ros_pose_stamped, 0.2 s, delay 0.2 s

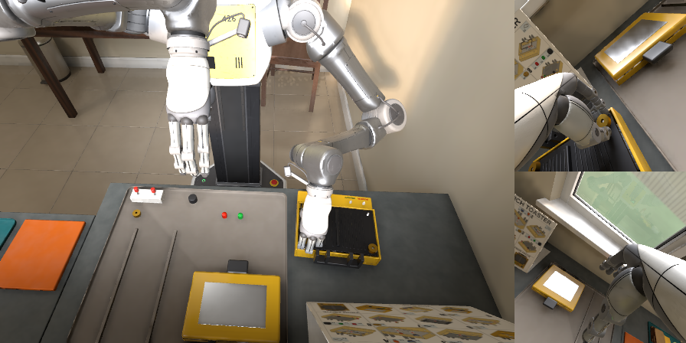R 562 38 442, 0 0 -100, 100 0 0, 104, tips 9 -10 133, 25 112 135, 7 113 135, -11 113 131. L 550 263 67, 0 0 -100, -99 10 0, 18, tips 16 -32 134, 26 -67 136, 7 -66 135, -11 -44 71. Base. Camera 949 150 836, -64 -3 -77, -4 100 0
right_pose: {position: {x: 0.5616, y: 0.0380, z: 0.4424}, orientation: {x: 0.707, y: 0.707, z: -0.002, w: 0.000}}
right_gripper: {position: 0.1037}
right_thumb: {thumb_x: 0.0088, thumb_y: -0.0100, thumb_z: 0.1331}
right_index: {index_x: 0.0249, index_y: 0.1122, index_z: 0.1349}
right_middle: {middle_x: 0.0065, middle_y: 0.1127, middle_z: 0.1353}
right_ring: {ring_x: -0.0114, ring_y: 0.1131, ring_z: 0.1313}
left_pose: {position: {x: 0.5501, y: 0.2625, z: 0.0672}, orientation: {x: -0.669, y: 0.743, z: 0.002, w: 0.001}}
left_gripper: {position: 0.0180}
left_thumb: {thumb_x: 0.0156, thumb_y: -0.0322, thumb_z: 0.1339}
left_index: {index_x: 0.0259, index_y: -0.0670, index_z: 0.1355}
left_middle: {middle_x: 0.0069, middle_y: -0.0657, middle_z: 0.1352}
left_ring: {ring_x: -0.0109, ring_y: -0.0435, ring_z: 0.0708}
base: {forward: 0.0000, left: 0.0000, turn_left: 0.000}

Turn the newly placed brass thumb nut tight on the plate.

right_pose: {position: {x: 0.5613, y: 0.0382, z: 0.4426}, orientation: {x: 0.707, y: 0.707, z: -0.001, w: 0.000}}
left_pose: {position: {x: 0.5490, y: 0.2620, z: 0.0671}, orientation: {x: -0.559, y: 0.829, z: 0.001, w: 0.001}}
left_gripper: {position: 0.0025}
left_thumb: {thumb_x: 0.0155, thumb_y: -0.0374, thumb_z: 0.1328}
left_index: {index_x: 0.0252, index_y: -0.0629, index_z: 0.1339}
left_middle: {middle_x: 0.0069, middle_y: -0.0636, middle_z: 0.1341}
left_ring: {ring_x: -0.0109, ring_y: -0.0436, ring_z: 0.0661}
